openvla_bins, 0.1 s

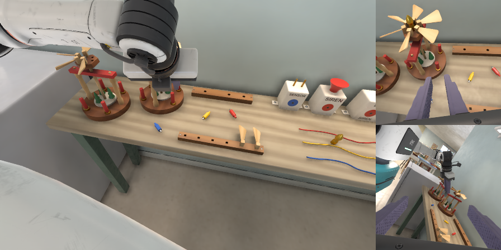R 360 104 179, -87 -32 37, 41 -89 21, 128. L -50 -109 457, -1 1 100, 100 0 1, 26. Base. Head 24 49. Camera 466, 0 -66 -75

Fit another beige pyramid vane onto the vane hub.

128 128 128 128 128 128 255 145 138 128 127 130 132 51 128 128 128 128 128
